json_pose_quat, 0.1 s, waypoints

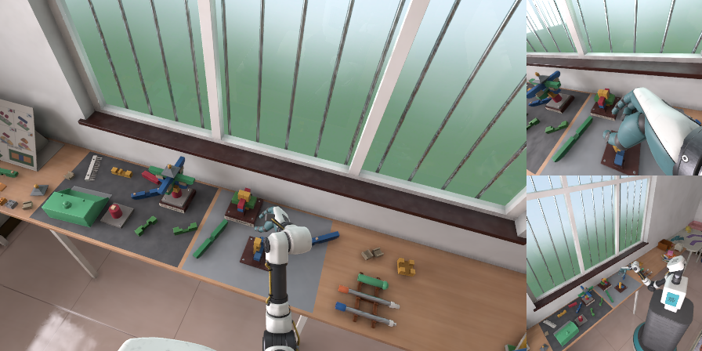R 587 -165 242, 22 64 -74, 94 -33 -1, 22, tips 15 21 124, 15 73 125, 6 44 74, -10 40 66, -21 39 59. Base. Camera -19 -116 1228, 64 -5 -77, -3 -100 4
{"arm": {"position": [0.587, -0.165, 0.242], "rotation": [0.210, -0.762, -0.538, -0.292], "gripper": 0.022, "thumb": [0.015, 0.021, 0.124], "index": [0.015, 0.073, 0.125], "middle": [0.006, 0.044, 0.074], "ring": [-0.010, 0.040, 0.066], "little": [-0.021, 0.039, 0.059]}, "base": [0.000, 0.000, 0.000]}

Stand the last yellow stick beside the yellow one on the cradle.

{"arm": {"position": [0.587, -0.163, 0.242], "rotation": [0.213, -0.761, -0.538, -0.293], "gripper": 0.023, "thumb": [0.015, 0.020, 0.124]}, "base": [0.015, 0.032, 0.000]}
